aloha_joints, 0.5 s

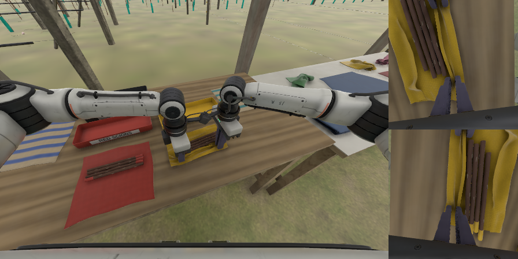R joints 83 29 -91 96 -96 86 -42, 463 -106 16, 0 0 -100, 94 33 0, 10. L joints 86 23 -96 105 85 -84 11, 404 53 16, 0 0 -100, -94 -33 0, 11. Torso joints 355. Base. Head 0 49. Camera 148 0 471, 66 0 -75, 0 -100 0
[1.504, 0.408, -1.669, 1.828, 1.480, -1.464, 0.198, 0.09, 1.455, 0.507, -1.592, 1.674, -1.680, 1.504, -0.740, 0.08, 0.355, 0.000, 0.000, 0.000, 0.000, 0.851]

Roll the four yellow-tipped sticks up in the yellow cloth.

[1.504, 0.408, -1.669, 1.828, 1.480, -1.464, 0.198, 0.06, 1.454, 0.509, -1.592, 1.679, -1.681, 1.503, -0.737, 0.06, 0.355, 0.000, 0.000, 0.000, 0.002, 0.851]
